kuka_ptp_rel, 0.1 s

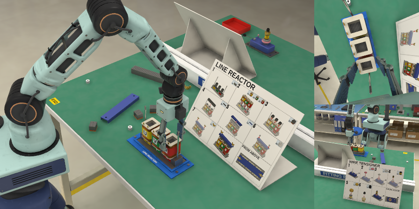R joints 23 38 20 112 -23 34 -90, 481 -51 97, 0 0 -100, 98 22 0, 68. Torso joints 410. Base. Camera -105 -1092 1165, 36 71 -61, 89 -45 0

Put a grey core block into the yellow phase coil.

PTP_REL {A1 0.84, A2 -1.83, A3 1.01, A4 0.21, A5 0.85, A6 1.59, A7 -0.68}
